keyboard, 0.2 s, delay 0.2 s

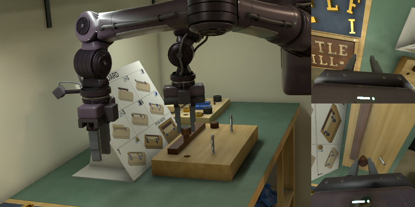R 59 394 1392, 1 100 0, 100 -1 -1, 27. L -149 368 1138, 0 100 0, 30 0 95, 42. Base. Camera 514, -1 22 97, 100 6 0

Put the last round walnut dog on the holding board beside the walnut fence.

R> f7 s7 q1 x27
